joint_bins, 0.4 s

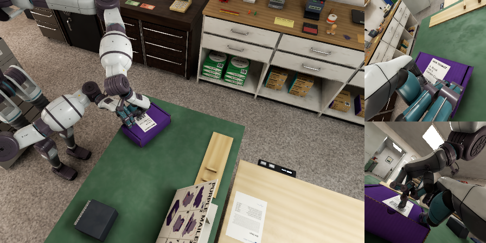R joints 45 17 -66 99 -45 -88 83, 717 10 938, 67 -25 -70, 65 -25 72, 31, tips 22 33 153, 30 84 155, 5 84 155. L joints 93 27 -101 87 60 -87 102, 728 82 923, -26 -3 -97, -75 -62 22, 0, tips 29 -54 100, 26 -60 154, 8 -54 93. Torso joints 548. Base. Camera 1176 -538 1879, -19 56 -81, 94 35 3

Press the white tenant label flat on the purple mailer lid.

128 128 128 129 128 127 127 105 127 127 128 128 128 128 128 128 128 131 139 127 142 122 145 126 0 128 128 128 127 127 128 128 128 128 127 128 128 128
